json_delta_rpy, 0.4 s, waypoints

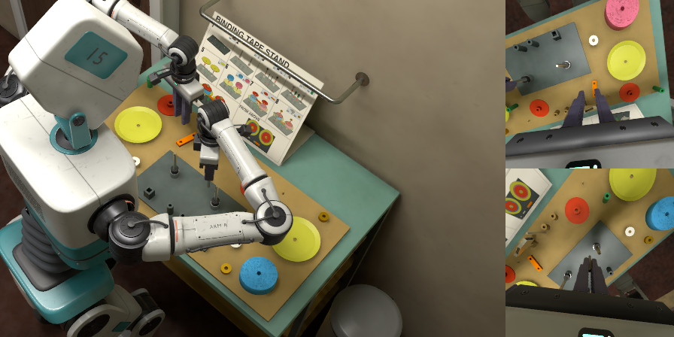R 387 -97 153, 2 0 -100, -69 -72 -1, 6. L 441 101 169, 0 0 -100, 0 100 0, 25. Base. Camera -263 -817 1574, 44 38 -82, 76 -64 11

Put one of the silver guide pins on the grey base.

{"right": {"position": {"x": -97.8, "y": -18.7, "z": -13.2}, "rotation": {"roll": 0.1, "pitch": 1.0, "yaw": 3.8}, "grip": 0.00}, "left": {"position": {"x": 2.0, "y": 1.6, "z": -2.3}, "rotation": {"roll": 0.2, "pitch": -0.2, "yaw": 0.0}}, "base": {"forward": -0.1, "left": 0.0, "turn_left": 0.0}}
